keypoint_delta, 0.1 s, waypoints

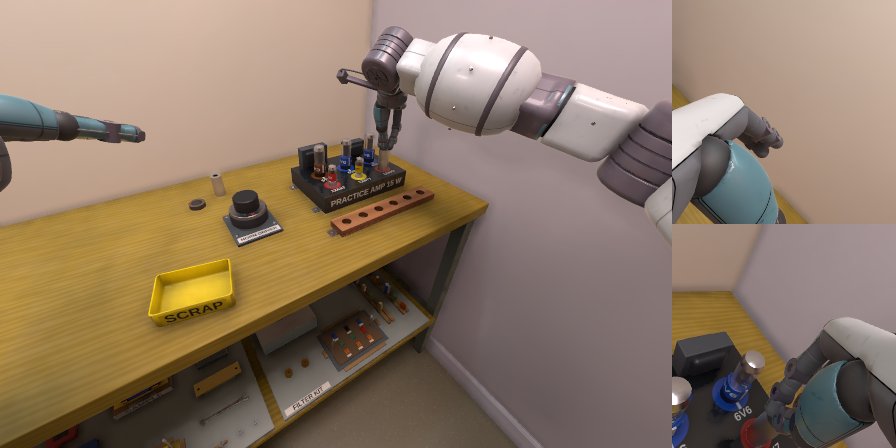R 136 286 741, 1 100 6, 43 -6 90, 0, tips 22 55 151, 34 63 154, 6 60 151. L -331 117 356, 17 34 93, 98 5 -20, 119, tips 21 13 152, 30 -130 154, 6 -130 154. Base. Head -14 38. Camera 417, 0 61 79, 100 0 0

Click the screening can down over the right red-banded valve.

R499517504502500493506499501t504526488i496487494m501491495 L500501504500502499500502499 B500500500 E499500
